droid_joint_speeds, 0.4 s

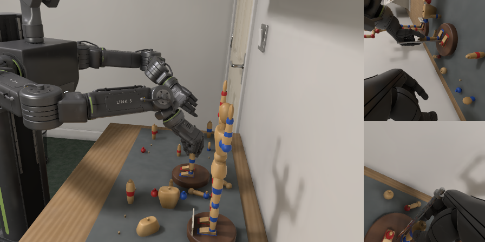R joints 88 25 -88 73 62 -59 59, 680 -72 108, 2 18 -98, 100 0 2, 7, tips 13 25 104, 13 51 106, 6 38 52, -9 36 47, -18 35 43. L joints 84 43 -83 110 36 -63 4, 614 133 159, 62 41 -67, -55 83 0, 13, tips 13 -22 104, 13 -58 106, 5 -37 63, -8 -34 55, -18 -33 50. Torso joints 586. Base. Camera 892 -852 538, -29 88 -38, 94 33 6

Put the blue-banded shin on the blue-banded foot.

[-0.03, 0.00, -0.01, 0.00, -0.03, 0.03, 0.02, 1.00, 0.000, 0.000, 0.000, 0.000, 0.000, 0.000, 0.000, 0.000, 0.000, 0.000, 0.000, 0.000, 0.000, 0.000, 0.000, 0.00, 0.00, 0.00, 0.00, 0.00, 0.00, 0.00, 0.84, 0.000, 0.000, 0.000, 0.000, 0.000, 0.000, 0.000, 0.000, 0.000, 0.000, 0.000, 0.000, 0.000, 0.000, 0.000, 0.000, 0.000, 0.000, 0.000]
